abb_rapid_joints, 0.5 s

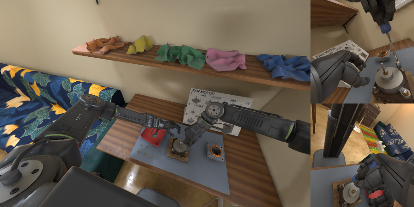R joints 85 35 -104 100 119 -67 -79, 401 -70 246, -1 -8 -100, -70 71 -5, 20, tips 13 21 104, 20 53 106, 6 55 105, -8 36 47, -18 35 43. L joints 69 37 -114 91 41 11 43, 479 14 151, -1 -51 -86, -53 73 -43, 26, tips 12 -20 104, 20 -59 106, 5 -58 105, -8 -34 55, -18 -33 50. Torso joints 838. Base. Camera 131 28 750, 66 23 -71, 33 -94 0
T_ROB_R: MoveAbsJ [85.2,34.7,-103.9,99.6,118.7,-67.5,-79.2], vmax, fine, tool0;
T_ROB_R: g_MoveTo 20.5;
T_ROB_R: Set_thumb [12.7,21.1,104.3];
T_ROB_R: Set_index [20.4,52.9,105.5];
T_ROB_R: Set_middle [5.5,55.4,104.9];
T_ROB_R: Set_ring [-8.5,36.0,46.5];
T_ROB_R: Set_little [-18.2,35.1,42.8];
T_ROB_L: MoveAbsJ [69.0,37.4,-114.0,90.6,40.9,11.2,43.1], vmax, fine, tool0;
T_ROB_L: g_MoveTo 25.8;
T_ROB_L: Set_thumb [12.2,-20.2,104.2];
T_ROB_L: Set_index [19.9,-58.7,105.6];
T_ROB_L: Set_middle [5.3,-58.4,105.1];
T_ROB_L: Set_ring [-8.5,-33.8,55.4];
T_ROB_L: Set_little [-18.1,-33.1,50.3];
Set_torso [838.5];
Set_base [0.0,0.0,0.0];

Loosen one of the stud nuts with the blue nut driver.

T_ROB_R: MoveAbsJ [88.5,43.2,-109.0,111.4,107.5,-45.9,-43.4], vmax, fine, tool0;
T_ROB_R: g_MoveTo 5.4;
T_ROB_R: Set_thumb [12.9,32.2,101.5];
T_ROB_R: Set_index [19.6,48.2,104.3];
T_ROB_R: Set_middle [6.0,51.4,103.6];
T_ROB_R: Set_ring [-8.9,35.4,47.0];
T_ROB_R: Set_little [-17.9,35.1,42.8];
T_ROB_L: MoveAbsJ [68.5,37.2,-113.9,90.2,40.9,11.5,42.8], vmax, fine, tool0;
T_ROB_L: g_MoveTo 25.9;
T_ROB_L: Set_thumb [12.3,-20.1,104.2];
T_ROB_L: Set_index [20.0,-58.9,104.8];
T_ROB_L: Set_middle [5.3,-58.6,104.9];
T_ROB_L: Set_ring [-8.5,-33.8,55.5];
T_ROB_L: Set_little [-17.7,-32.8,49.5];
Set_torso [842.0];
Set_base [0.0,0.1,0.0];
